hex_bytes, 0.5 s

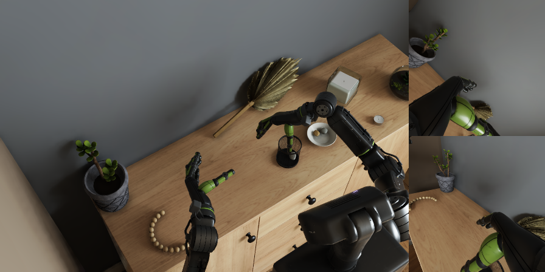R 188 1408 952, -26 90 -35, -85 -4 53, 96, tips 15 -12 123, 21 101 126, 4 106 125, -13 107 122, -28 105 102. L -13 1209 745, 59 -3 81, 79 -18 -58, 96, tips 15 12 123, 21 -106 124, 4 -106 125, -13 -107 122, -28 -104 102. Camera 2373, -3 82 57, 100 3 0

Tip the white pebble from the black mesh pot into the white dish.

5A16526F05949C3B3B000800800800800800800800800800800800800800800800801805803800800800000800800800800800800800800800800800800800800800
